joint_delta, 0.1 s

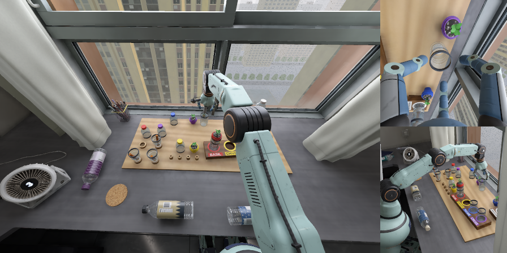R joints -10 53 38 -2 69 23, 690 125 140, 16 3 -99, 96 -22 15, 71, tips 0 -44 146, 38 22 146, -38 22 146. Torso joints 204. Base. Camera 55 212 691, 67 1 -74, 2 -100 0

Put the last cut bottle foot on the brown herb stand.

R500505511500484500501t500500500i501500500m499500500 B500500500
